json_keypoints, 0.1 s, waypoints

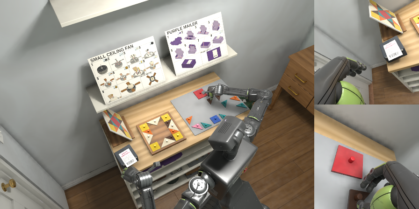R 462 -494 871, -1 -1 -100, 77 -64 0, 22, tips 15 28 124, 24 66 125, 6 66 125, -9 40 66, -21 39 59. L 309 398 1124, -1 -1 -100, -100 0 1, 96, tips 15 12 123, 21 -106 124, 4 -106 125, -13 -107 122, -28 -104 102. Base. Camera -173 638 2400, 46 -41 -79, -72 -70 -5
{"right": {"points": [462.5, -493.8, 991.3, 445.3, -480.9, 871.4, 478.0, -508.0, 871.3], "thumb": [14.7, 28.1, 124.3], "index": [23.8, 65.7, 125.2], "middle": [5.9, 65.5, 125.4], "ring": [-9.5, 40.3, 65.6], "little": [-21.3, 38.5, 59.2]}, "left": {"points": [309.7, 399.0, 1244.2, 250.9, 398.1, 1124.6, 366.9, 398.2, 1123.8], "thumb": [15.0, 12.0, 123.1], "index": [21.1, -105.7, 124.2], "middle": [4.0, -106.2, 125.3], "ring": [-12.5, -106.9, 121.5], "little": [-28.1, -104.4, 102.2]}, "base": [0.0, 0.0, 0.000]}

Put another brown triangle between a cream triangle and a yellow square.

{"right": {"points": [462.8, -492.0, 991.6, 445.5, -478.9, 871.6, 478.5, -506.4, 871.5], "thumb": [14.8, 27.4, 124.4], "index": [23.8, 65.4, 125.4], "middle": [5.8, 65.6, 125.4], "ring": [-9.6, 39.5, 65.5], "little": [-21.1, 38.5, 59.3]}, "left": {"points": [309.0, 398.2, 1244.3, 250.8, 398.1, 1124.4, 366.8, 398.1, 1124.2]}, "base": [-0.2, -0.5, 0.000]}
